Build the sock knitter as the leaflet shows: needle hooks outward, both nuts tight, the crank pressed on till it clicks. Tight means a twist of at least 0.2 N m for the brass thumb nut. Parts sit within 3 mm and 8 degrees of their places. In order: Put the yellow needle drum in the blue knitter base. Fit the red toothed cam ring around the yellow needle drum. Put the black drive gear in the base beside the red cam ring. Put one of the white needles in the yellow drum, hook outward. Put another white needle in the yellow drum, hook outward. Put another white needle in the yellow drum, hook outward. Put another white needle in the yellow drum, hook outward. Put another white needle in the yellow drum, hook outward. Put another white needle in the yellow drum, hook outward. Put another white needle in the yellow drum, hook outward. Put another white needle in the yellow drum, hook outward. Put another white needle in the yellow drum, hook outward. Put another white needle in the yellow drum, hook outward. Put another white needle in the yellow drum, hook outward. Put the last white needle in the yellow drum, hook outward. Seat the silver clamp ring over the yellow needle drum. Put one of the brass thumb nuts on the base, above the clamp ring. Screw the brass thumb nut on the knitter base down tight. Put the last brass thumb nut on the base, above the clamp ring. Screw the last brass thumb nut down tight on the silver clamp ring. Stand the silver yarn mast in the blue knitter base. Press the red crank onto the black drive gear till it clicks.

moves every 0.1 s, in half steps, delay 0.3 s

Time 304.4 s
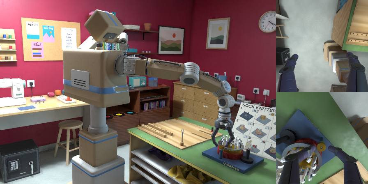C511 R618624535500600500401500512033t500475646i500524646e567530533 L472554719500600500571500430126t500575646i500426647e422481697

hold
hold
hold
R496496500
hold
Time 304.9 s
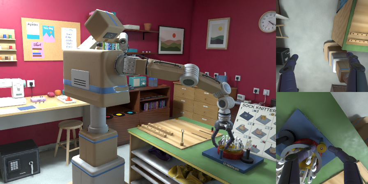C511 R618625535500600500401500513033t500475646i500524646e567531533 L472554719500600500571500430126t500575646i500426647e422481697

R496496500
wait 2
Rt500504500i500496500
hold
Rt500504500
Rt500504500i500496500
Rt500502500i500496500
Rt500499500
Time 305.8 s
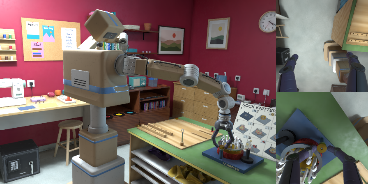C511 R618625535500600500401500513024t500479646i500520646e567531533 L472554719500600500571500430126t500575646i500426647e422481697

Rt500508497i500489496
R496496500500502500500t500517493i500477490
R496496500500522500500t500525489i500468483
R495494498500544500500i500468483
R495494498499554498500t500523489i500467482
R493494495499554498500t500520491i500471486
R491494495500554500500t500523490i500468484
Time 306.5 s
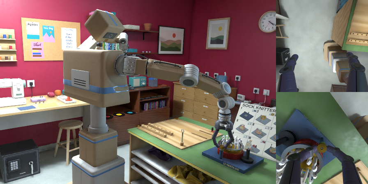C511 R619625536500600500403500523019t500482645i500518646e567532534 L472554719500600500571500430126t500575646i500426647e422481697

R491494495500556500500t500525488i500466481
R491494495500556500500
R488494495500556500500i500467482
R488494495499554503500
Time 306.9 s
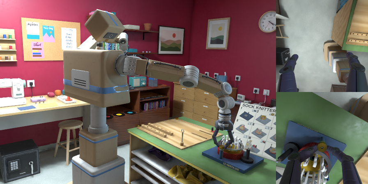C511 R619625536501600500420501560018t500482645i500517645e567533534 L472554719500600500571500430126t500575646i500426647e422481697

R487494495499552503500
R487494497500534500500
R485494496500514500500
hold
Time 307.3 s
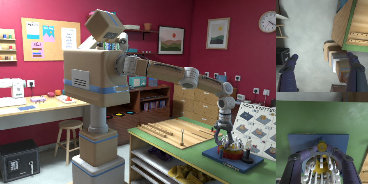C511 R620625536501600500449500586018t500482645i500516645e567536538 L472554719500600500571500430126t500575646i500426647e421481697

hold
R486494498498526501500
R486494498498552501500
R488494499500560500500
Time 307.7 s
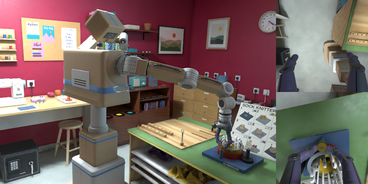C511 R620625535501600500458500591018t500482645i500517645e567536537 L472554719500600500571500430126t500575646i500426647e421481697

R488496499501558502500
R491496500500536500500
R491496500500514500500
hold
